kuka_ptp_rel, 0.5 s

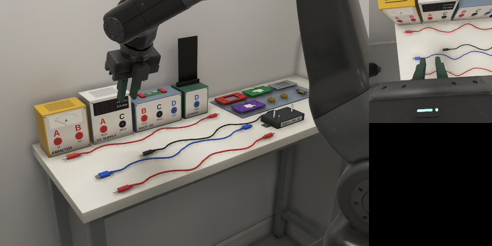R joints -22 32 85 -13 40 29, 633 124 203, 41 1 -91, 1 -100 0, 22. Torso joints 456. Camera -175 514 535, 75 -51 -42, -57 -82 0

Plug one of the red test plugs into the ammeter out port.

PTP_REL {A1 0.85, A2 0.58, A3 -0.78, A4 0.93, A5 -0.41, A6 -1.36}
GRIP(61.7)
